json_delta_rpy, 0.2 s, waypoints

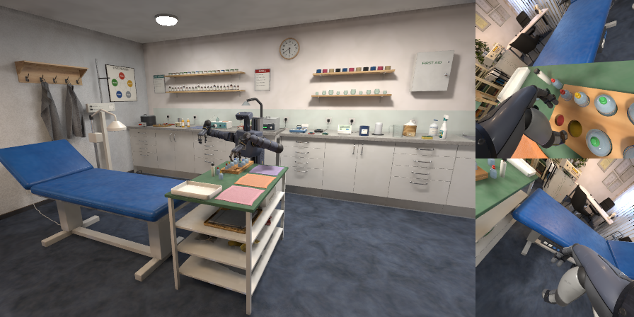R 437 -274 173, 0 0 -100, 97 26 0, 57, tips 15 11 124, 24 83 125, 6 83 125, -10 40 66, -21 39 60. L 525 356 110, -1 0 -100, -96 26 0, 56, tips 15 -11 124, 24 -82 126, 7 -82 125, -10 -40 66, -21 -39 60. Base. Camera 1876 1905 625, -64 -73 -24, -75 67 -1

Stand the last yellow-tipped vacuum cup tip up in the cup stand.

{"left": {"position": {"x": 36.4, "y": 11.7, "z": -2.7}, "rotation": {"roll": 0.4, "pitch": -0.3, "yaw": 3.7}, "grip": 0.57, "thumb": {"thumb_x": 0.0, "thumb_y": -1.0, "thumb_z": 0.0}}}
